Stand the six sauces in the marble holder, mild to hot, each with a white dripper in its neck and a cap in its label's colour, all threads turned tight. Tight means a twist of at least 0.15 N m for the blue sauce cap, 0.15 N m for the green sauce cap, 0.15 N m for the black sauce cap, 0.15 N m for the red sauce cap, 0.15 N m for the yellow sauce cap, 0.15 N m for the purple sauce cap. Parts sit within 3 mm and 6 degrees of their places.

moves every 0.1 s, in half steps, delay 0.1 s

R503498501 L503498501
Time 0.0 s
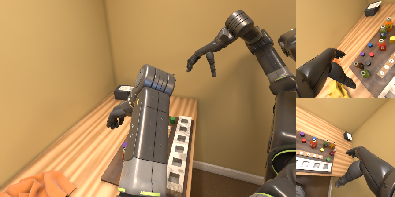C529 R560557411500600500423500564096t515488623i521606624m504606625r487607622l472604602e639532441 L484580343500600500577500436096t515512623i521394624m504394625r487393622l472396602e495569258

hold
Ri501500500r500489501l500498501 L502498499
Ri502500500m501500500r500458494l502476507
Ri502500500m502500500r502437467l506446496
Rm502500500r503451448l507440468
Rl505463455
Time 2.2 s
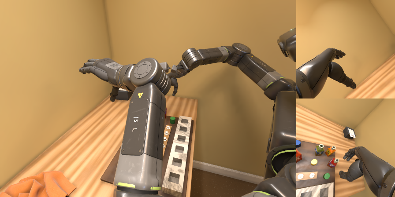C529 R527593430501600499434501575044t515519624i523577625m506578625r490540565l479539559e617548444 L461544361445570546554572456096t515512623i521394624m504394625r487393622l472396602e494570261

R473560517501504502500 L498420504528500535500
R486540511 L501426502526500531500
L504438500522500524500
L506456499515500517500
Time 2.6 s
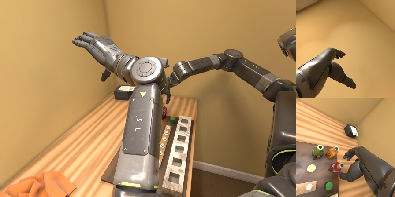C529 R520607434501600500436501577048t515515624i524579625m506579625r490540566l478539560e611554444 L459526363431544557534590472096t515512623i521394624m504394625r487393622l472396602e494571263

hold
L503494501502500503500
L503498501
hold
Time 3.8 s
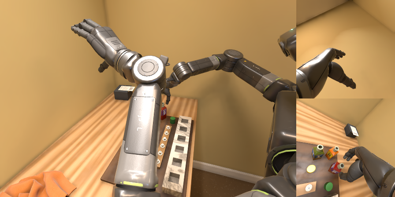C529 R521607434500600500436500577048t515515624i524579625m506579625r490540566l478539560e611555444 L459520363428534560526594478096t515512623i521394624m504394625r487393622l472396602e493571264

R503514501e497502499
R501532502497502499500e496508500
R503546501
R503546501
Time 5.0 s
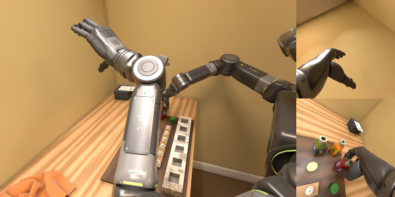C529 R520621434501600499437501577038t515521624i524574625m506574625r490540566l479539559e610561445 L459520363428534560526594478096t515512623i521394624m504394625r487393622l472396602e493571264

Rt500498500
Rt500503500i500495500m500496500
Ri500495500
Ri500495500m500496500
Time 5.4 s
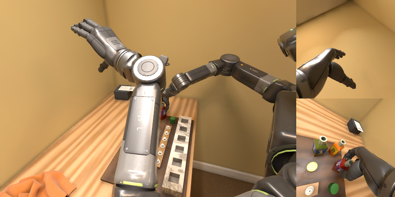C529 R520621434501600499437501577036t515521624i524572625m506572625r490540566l479539559e610561445 L459520363428534560526594478096t515512623i521394624m504394625r487393622l472396602e493571264

Rt500505499i500498499m500499499r500500499
Rt501515496i499494498m500495498r500500497l500500498
Rt502524493i499489497m500490497
R505480497500498500500t502524493i498487497m500489496r500500497l501500497
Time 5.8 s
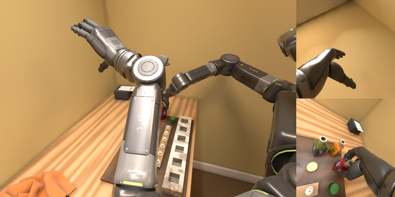C529 R520621434501600499437501577032t515524624i524570625m506571625r490540565l479539559e610561445 L459520363428534560526594478096t515512623i521394624m504394625r487393622l472396602e493572264

R512450493501494502500t502524493i498486497m500487496r500500497
R538430477501482502500r500500497l501500498
R574430453500462500500r500500497l500500498e575468520
R603448435500448500500m499489496r500500497l500500498e599476524
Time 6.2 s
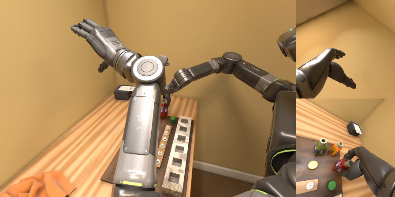C529 R523613432500600499432501574030t515524624i523570625m507570625r490540562l479539556e614557446 L459520363428534560526594478096t515512623i521394624m504394625r487393622l472396602e493571264

R614468426500442500500e606494525
R601492435499448498500r500501497l500501498e589510519
R574516453499462498500e564516513
R540522473499478498500 Le501496497
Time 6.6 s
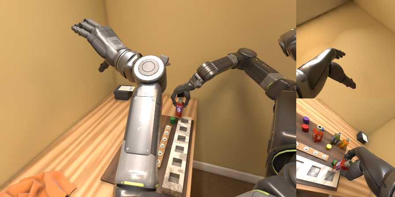C529 R545606418500600500410500544030t515524624i523570625m506570625r490540559l479540553e634555450 L460520363428534560526594478096t515512623i521394624m504394625r487393622l472396602e493572264

R518514487499490498500r499501499l500501499
R509504495
R505500497497498499500
Rr500502499l500501499
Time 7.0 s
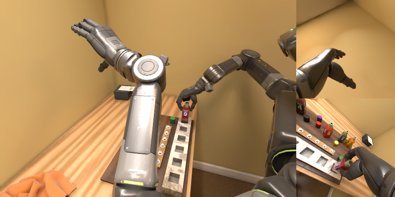C529 R550609415501600500406501534030t515524624i523570625m506570625r490541557l478541552e639557451 L459520363428534560526594478096t515512623i521394624m504394625r487393622l472396602e493571263

R502496499500500500500
hold
R502498499
hold
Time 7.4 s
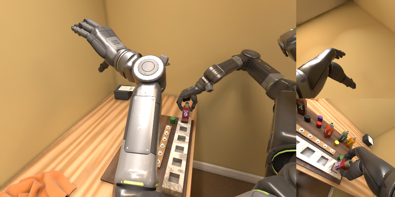C529 R550609414501600499406501534030t515524624i523570625m506570625r490543556l478542551e639557451 L459520363428534560526594478096t515512623i521394624m504394625r487393622l472396602e493571263

hold
hold
R501502502498500501500
R501508502497500499500
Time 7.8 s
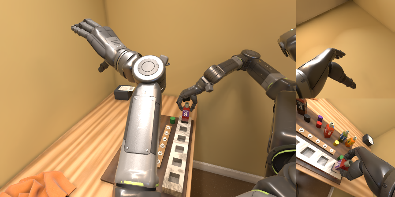C529 R550609414501600499406501534030t515524624i523570625m506570625r490543556l478542551e639557451 L459520363428534560526594478096t515512623i521394624m504394625r487393622l472396602e493571263

R501516502
R502520499
R502526499
R502528499
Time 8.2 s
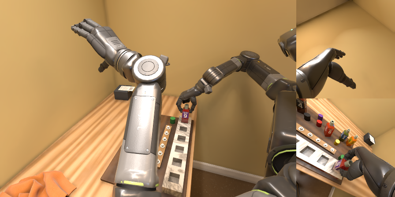C529 R550613415502600498406502534030t515524624i523570625m506570625r490543556l478542551e639559452 L459520363428534560526594478096t515512623i521394624m504394625r487393622l472396602e493571263

R502524499
R502518499
hold
hold
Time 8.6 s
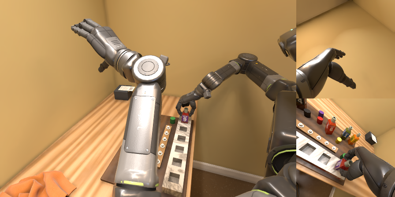C529 R550619415502600498406502534030t515524624i523570625m506570625r490543556l478542551e638562452 L459520363428534560526594478096t515512623i521394624m504394625r487393622l472396602e493571263

hold
hold
hold
Rt501513497i500494498m500494498
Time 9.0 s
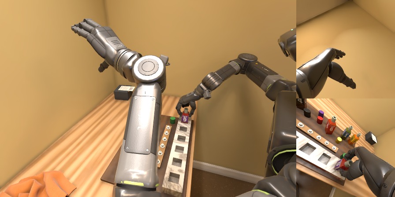C529 R550619415502600498406502534030t515524624i523569625m506570625r490543556l478542551e638562452 L459520363428534560526594478096t515512623i521394624m504394625r487393622l472396602e493571263

Rt499500500i500499500m500499500
Rt500499500i500501500m500501500
Rt500499500i500502500m500502500
Rt500499500i500502500m500502500
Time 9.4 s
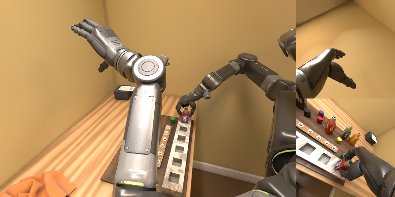C529 R550619415502600498406502534033t514522624i523571625m506571625r490543556l478542551e638562452 L459520363428534560526594478096t515512623i521394624m504394625r487393622l472396602e493571263

Rt500498500i500503500m500503500
Rt500492500i500507500m500507500r500499504l501498502
Rt500493500m500506500l500499503
Rt500496500r500497504l501498506
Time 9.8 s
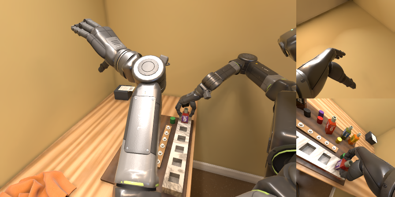C529 R550619415502600498406502534041t514519624i524575625m506575625r490542557l478541551e638562452 L459520363428534560526594478096t515512623i521394624m504394625r487393622l472396602e493571263

Rr500499505l500499504
Rr500499505
R503496501r500500504l500500502
R503484501
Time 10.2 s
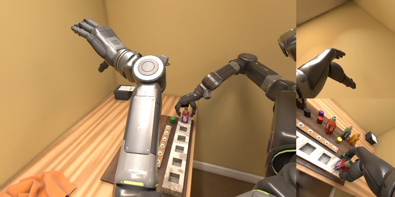C529 R550619415502600498406502534049t514515624i524579625m506579625r490540563l478540557e638562452 L459520363428534560526594478096t515512623i521394624m504394625r487393622l472396602e493571263

R502464499
R500442500r500500501l501500501
R494426501500496500500e503464493
R474418511500488500500l500500501e496460489
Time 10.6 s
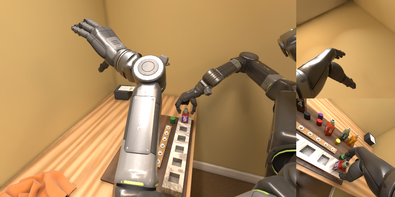C529 R550612415501600498406502534049t514515624i524579625m506579625r490540566l478540558e639559452 L459520363428534560526594478096t515512623i521394624m504394625r487393622l472396602e493571263

R443416525501478502500
R415432537501468502500
R398462543500460500500
R389490548501456502500
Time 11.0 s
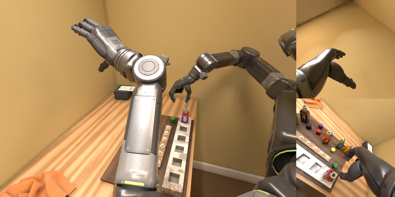C529 R539596419501600499402502520049t514515624i524579625m506579625r490540566l478540559e634553450 L460520363428534560526594478096t515512623i521394624m504394625r487393622l472396602e493571263

R388508551501456502500
R390524550502458503500e402538477
R397538546502460503500e397544469
R415546537502466503500e409546466
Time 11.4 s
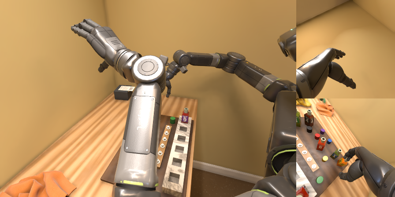C529 R515597430502600499401502488049t514515624i524579625m506579625r490540566l478540559e614559446 L459520363428534560526594478096t515512623i521394624m504394625r487393622l472396602e493571263

R444550527501476502500e431542471
R472536515501488502500
hold
R501502502
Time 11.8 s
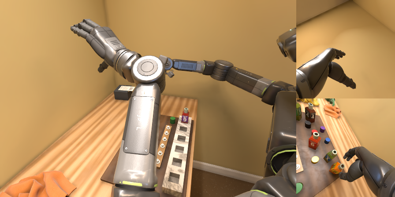C529 R501607436502600499405501470049t514515624i524579625m506579625r490540566l478540559e600567441 L459520363428534560527594478096t515512623i521394624m504394625r487393622l472396602e493571263

hold
hold
hold
hold
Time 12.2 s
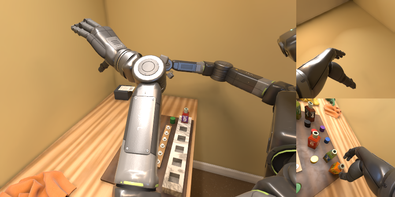C529 R501607436501600500405501470049t514515624i524579625m506579625r490540566l478540559e600567441 L459520363428534560526594478096t515512623i521394624m504394625r487393622l472396602e493571263

R503514501
R504530502503500501500
R504544502
R503544501
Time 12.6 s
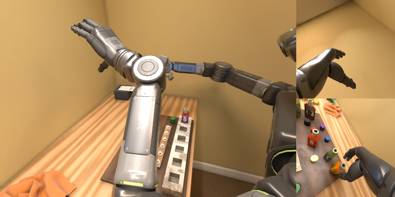C529 R501610436501600500405501470049t514515624i524579625m506579625r490540566l478540559e600569441 L459520363428534560526594478096t515512623i521394624m504394625r487393622l472396602e493571263

R503540501
R503530501t501503500i500497500m500498500
R503520501t501505500i500495500m500495500
R503510501
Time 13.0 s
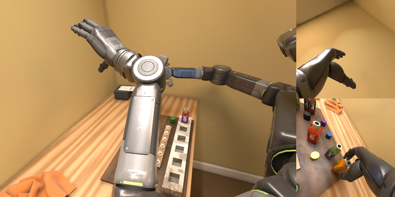C529 R501619436501600501405501470048t515515624i524578625m506578625r490540566l478540559e601574441 L459520363428534560526594478096t515512623i521394624m504394625r487393622l472396602e493571263

R502502499t500506500r500500499
Rt500501500r499500500
Rt500506499i500496499m500497499r500500499
Rt500499500i500499500m500500501r500500501
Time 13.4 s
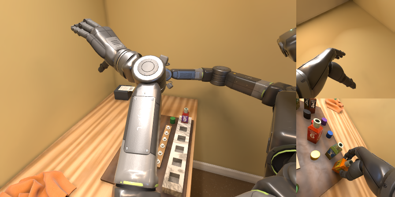C529 R501621436501600501405501470037t515521624i524574625m506574625r490540566l478540559e600575442 L459520363428534560526594478096t515512623i521394624m504394625r487393622l472396602e493571263

Rt500498500i500501500
Rt500499500i500496500m500496500
hold
Rt500499500i500496500m500494500
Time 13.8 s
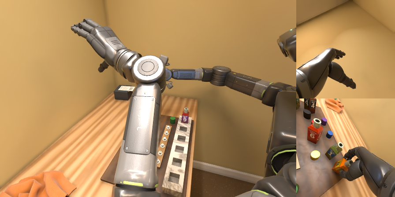C529 R501621436501600501405501470036t515521624i524572625m506573626r490540567l478540559e600575441 L459520363428534560526594478096t515512623i521394624m504394625r487393622l472396602e493571263

Rt500500501i500501500m501500500
Rt501511499i500497500m500497499r500500498l501500499
Rt501520495i499492498m500492497r500500497l501500497
Rt502526492i499488496m499488495r500500497
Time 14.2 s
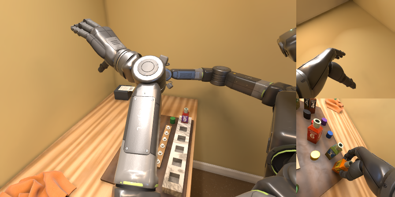C529 R501621436501600501405501470034t515520625i524570625m506570625r490540567l478540559e600575441 L459520363428534560526594478096t515512623i521394624m504394625r487393622l472396602e493571263

Rt502523493i498487496m499487495r500500497l501500497
R504482500t502524493i498486497m499486495r500500497
R504454500r500500497l500500498e498474497
R507422496498502501500r500500497l500500498e501456497
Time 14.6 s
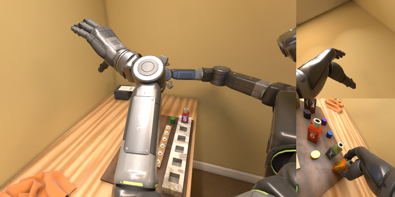C529 R501621436501600501405501470030t515524624i523569625m506569625r490540563l479540556e601574442 L459520363428534560526594478096t515512623i521394624m504394625r487393622l472396602e493571263

R516396488500506500500
R536402471500514500500r500501497l500501498
R562430448500526500500
R585466428500534500500e577450526
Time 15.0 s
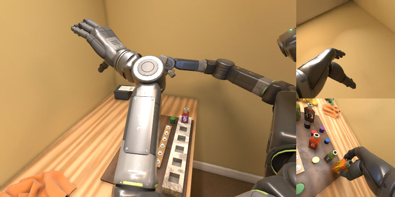C529 R504602433501600501403501475030t515523624i523569625m506568625r490540559l479540553e604564442 L459520363428534560526594478096t515512623i521394624m504394625r487393622l472396602e493571263

R594486420500538500500t501525492r500501499l500501499e572452519
R595500417497540499500e564460513
R595514417497540499500
R593524418499540498500r499501499l500500499
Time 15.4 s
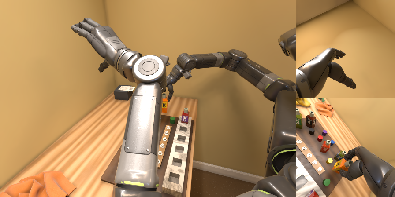C529 R522598418500600501400500501030t515523624i523569625m506569625r490541557l478541552e620554447 L460520363428534560526594478096t515512623i521394624m504394625r487393622l472396602e494571263

R590532420499538498500
R576536433499532498500e499484494
R554536454499522498500
R531530474499514498500
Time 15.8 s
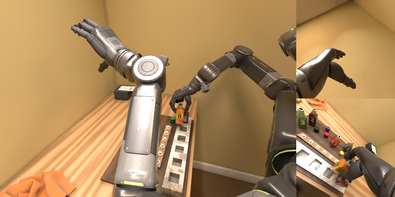C529 R538604403500600500403500525030t515523624i523569625m506569625r490542556l478541551e624550447 L459520363428534560526594478096t515512623i521394624m504394625r487393622l472396602e493571263

R514518489
hold
R503498498
hold
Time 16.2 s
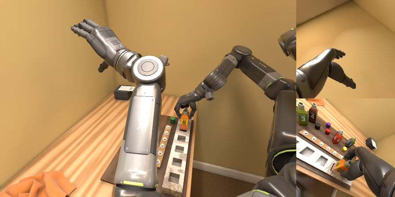C529 R544609398501600500406501534030t515523624i523569625m506569625r490542556l478541551e623551447 L459520363428534560526594478096t515512623i521394624m504394625r487393622l472396602e493571263

hold
R502498499
hold
hold
